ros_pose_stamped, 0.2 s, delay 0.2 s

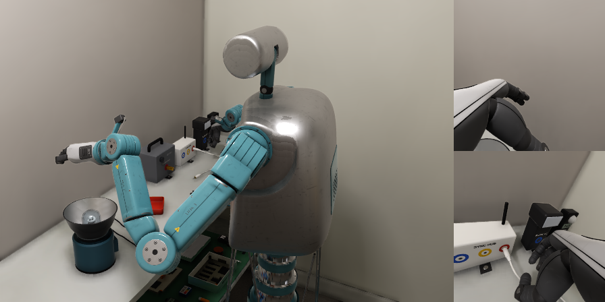R 417 -517 73, 31 20 -93, 50 -87 -2, 11, tips 17 29 106, 18 65 108, 6 43 74. L 547 212 314, 45 -70 -55, -84 -54 -1, 96, tips 15 12 123, 21 -106 124, 4 -106 125. Base. Camera -183 1228 878, 26 -87 -41, -95 -30 4
right_pose: {position: {x: 0.4173, y: -0.5167, z: 0.0726}, orientation: {x: -0.949, y: -0.252, z: -0.179, w: 0.058}}
right_gripper: {position: 0.0106}
right_thumb: {thumb_x: 0.0173, thumb_y: 0.0287, thumb_z: 0.1063}
right_index: {index_x: 0.0177, index_y: 0.0654, index_z: 0.1076}
right_middle: {middle_x: 0.0058, middle_y: 0.0432, middle_z: 0.0736}
left_pose: {position: {x: 0.5466, y: 0.2116, z: 0.3137}, orientation: {x: 0.770, y: -0.424, z: 0.419, w: 0.227}}
left_gripper: {position: 0.0960}
left_thumb: {thumb_x: 0.0152, thumb_y: 0.0119, thumb_z: 0.1231}
left_index: {index_x: 0.0212, index_y: -0.1056, index_z: 0.1243}
left_middle: {middle_x: 0.0041, middle_y: -0.1062, middle_z: 0.1253}
base: {forward: 0.0000, left: 0.0000, turn_left: 0.000}

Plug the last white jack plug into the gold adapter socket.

right_pose: {position: {x: 0.4165, y: -0.4769, z: 0.0749}, orientation: {x: -0.892, y: -0.381, z: -0.220, w: 0.099}}
right_gripper: {position: 0.0104}
right_thumb: {thumb_x: 0.0180, thumb_y: 0.0282, thumb_z: 0.1067}
right_index: {index_x: 0.0178, index_y: 0.0654, index_z: 0.1074}
right_middle: {middle_x: 0.0057, middle_y: 0.0433, middle_z: 0.0738}
